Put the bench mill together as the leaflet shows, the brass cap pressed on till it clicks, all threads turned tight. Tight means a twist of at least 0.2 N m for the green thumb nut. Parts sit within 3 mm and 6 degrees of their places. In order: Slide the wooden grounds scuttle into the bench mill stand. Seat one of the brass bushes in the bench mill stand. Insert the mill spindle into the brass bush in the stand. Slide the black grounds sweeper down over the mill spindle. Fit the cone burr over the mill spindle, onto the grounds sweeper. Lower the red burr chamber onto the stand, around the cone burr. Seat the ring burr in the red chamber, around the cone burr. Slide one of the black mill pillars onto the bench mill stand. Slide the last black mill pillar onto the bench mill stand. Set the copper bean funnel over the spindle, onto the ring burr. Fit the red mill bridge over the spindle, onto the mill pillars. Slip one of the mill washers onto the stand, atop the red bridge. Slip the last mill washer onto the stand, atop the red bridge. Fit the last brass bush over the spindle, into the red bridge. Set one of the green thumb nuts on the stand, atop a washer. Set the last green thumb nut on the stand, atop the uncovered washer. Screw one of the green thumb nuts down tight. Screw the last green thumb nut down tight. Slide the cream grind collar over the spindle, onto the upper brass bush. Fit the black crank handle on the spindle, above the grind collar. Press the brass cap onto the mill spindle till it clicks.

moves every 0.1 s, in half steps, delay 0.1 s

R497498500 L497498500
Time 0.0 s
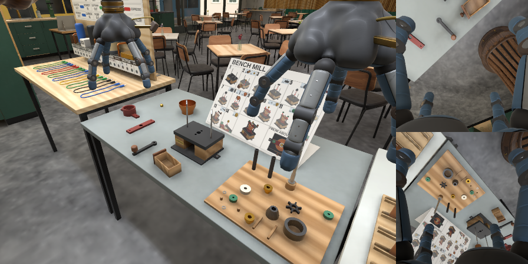C532 R547546329500600500423500564195t500390679i609500679m500609679r391500679e501482235 L440554426500600500577500436195t500610679i610500679m500390679r390500679e405490328

R497492500 L497494500
R496480498e503482506 L497482500e503482506
R496472498e501470504 L496472498e501470504
R496474498e503470506 L494474500e501470504
R494486500 L494486500e503484506
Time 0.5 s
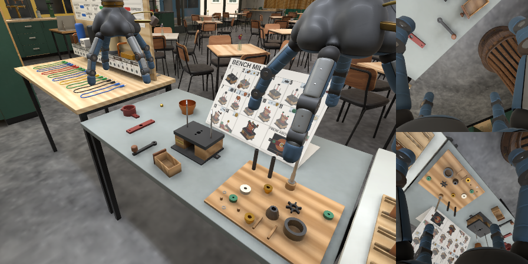C532 R547541329500600500423500564195t500390679i609500679m500609679r391500679e501477235 L440549426500600500577500436195t500610679i610500679m500390679r390500679e404486328

hold
hold
hold
hold
hold
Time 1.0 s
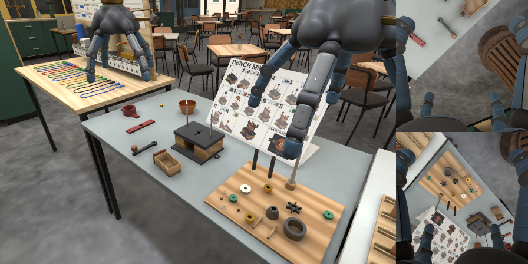C532 R547541329500600500423500564195t500390679i609500679m500609679r391500679e501477235 L440549426500600500577500436195t500610679i610500679m500390679r390500679e405485328

B502500500
B507500500
B512500499
L500502503 B517500499
B522500499
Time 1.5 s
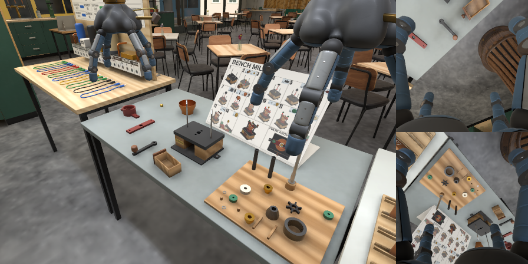C532 R550541332500600500423500564195t500390679i609500679m500609679r391500679e504477239 L443549429500600500577500436195t500610679i610500679m500390679r390500679e408485332

B527499498
B531499498
B535500498
B538500498
B540499497
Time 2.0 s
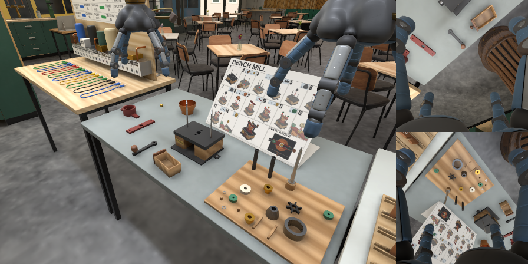C532 R562541344500600500424500565195t500390679i609500679m500609679r391500679e516477251 L455549442500600500576500436195t500610679i610500679m500390679r390500679e419485345

B542499497
B544500497
B546500497
B547499497
B546499498
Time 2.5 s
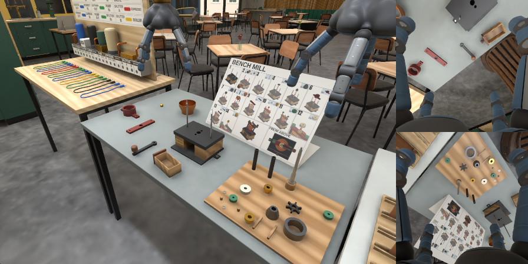C532 R578541361500600500424500565195t500390679i609500679m500609679r391500679e531477268 L473549460500600500576500435195t500610679i610500679m500390679r390500679e436485363

B545499498
B544500497
B543500497
B540499498
B537499498
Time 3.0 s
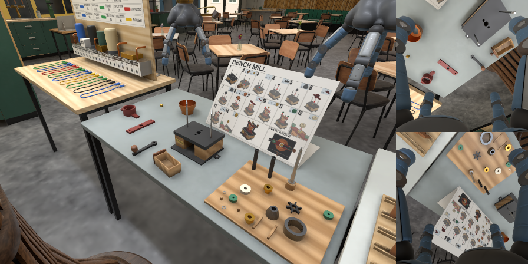C532 R594541377500600500425500566195t500390679i609500679m500609679r391500679e546477284 L490549477500600500575500434195t500610679i610500679m500390679r390500679e452486380

B534500498
B530500498
B525500498
B521500499
B516500499
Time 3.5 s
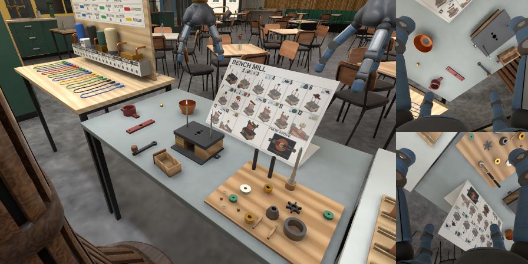C532 R605541387500600500425500567195t500390679i609500679m500609679r391500679e556477294 L502549488500600500575500434195t500610679i610500679m500390679r390500679e463486391

B511499499
B506499499
hold
hold
hold
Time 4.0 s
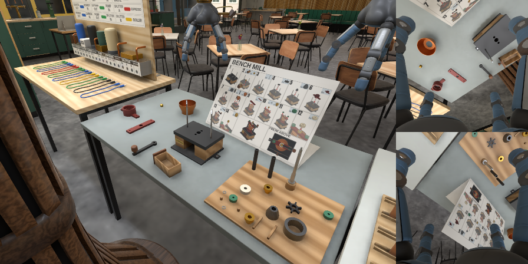C532 R607541389500600500426500567195t500390679i609500679m500609679r391500679e558477296 L504549490500600500575500433195t500610679i610500679m500390679r390500679e465486393

hold
hold
hold
hold
hold
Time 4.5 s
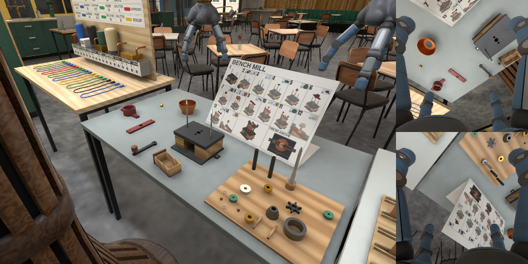C532 R608541389500600500426500567195t500390679i609500679m500609679r391500679e559477297 L504549490500600500575500433195t500610679i610500679m500390679r390500679e465485393

hold
hold
E502502
E507507
E510510
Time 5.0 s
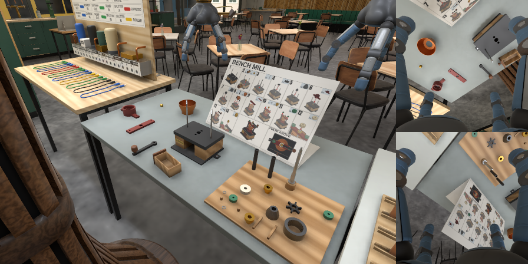C532 R607541389500600500426500567195t500390679i609500679m500609679r391500679e559477296 L504549490500600500575500433195t500610679i610500679m500390679r390500679e465486393

hold
hold
hold
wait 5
L497498500
L496496501500502500500
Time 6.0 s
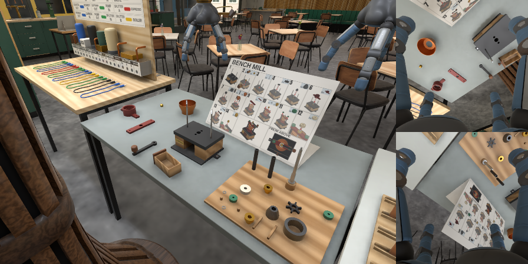C532 R607541389500600500426500567195t500390679i609500679m500609679r391500679e558477296 L504549490500600500575500433195t500610679i610500679m500390679r390500679e465485393

L496494504
L497494505503504500500
L498494507503506500500
L497492508504506502500
L495490510504508502500e495506512
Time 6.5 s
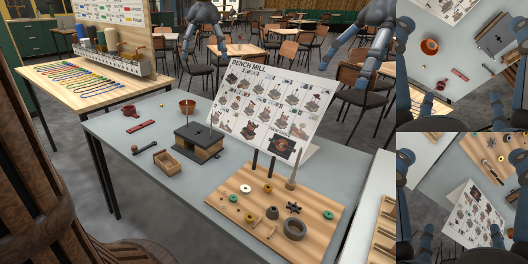C532 R607541389500600500426500567195t500390679i609500679m500609679r391500679e559477296 L504548492499600502572502430195t500610679i610500679m500390679r390500679e465486394

L495488510504510502500e494508514
L495486512504510502500e496506514
L496486514504512502500e498506515
L496484514505514503500e496506517
L495484515505514503500e495506515
